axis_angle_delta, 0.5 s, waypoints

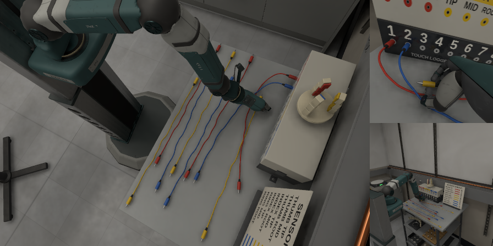R 674 117 -4, 19 43 -88, 91 -41 0, 10, tips 18 29 106, 18 65 108, 7 43 74. Base. Camera 642 -305 945, -22 25 -94, 94 33 -13

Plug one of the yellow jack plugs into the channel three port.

position: 0.0 -0.1 -0.6; rotation: -0.15 0.14 -0.98 1.0; gripper: 0.5; thumb: 0.0 0.0 0.0; index: 0.1 -0.7 0.0; middle: 0.0 0.0 0.0
base: 0.0 0.0 0.0
